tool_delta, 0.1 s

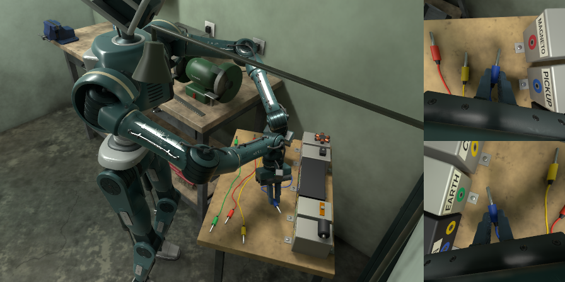R 235 840 735, 11 93 -35, -96 1 -28, 14. L 304 839 1028, 26 88 39, 83 0 -55, 13. Base. Camera 897, 2 62 78, 100 -3 0

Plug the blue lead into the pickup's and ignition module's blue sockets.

R486491494507500483486 L497502498492500516487
